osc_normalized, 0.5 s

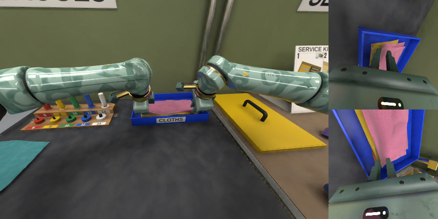R 676 -179 40, 48 -1 -88, 88 -1 48, 17. L 682 38 42, 49 0 -87, 87 0 49, 17. Base. Head -6 36. Camera 291 -9 318, 81 -8 -58, -10 -100 0

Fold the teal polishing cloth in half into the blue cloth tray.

[-0.050, -0.001, 0.099, 0.000, 0.000, 0.000, 0.69, -0.047, -0.004, 0.099, 0.000, 0.000, 0.000, 0.69, 0.000, 0.000, 0.000, 0.000, 0.000]
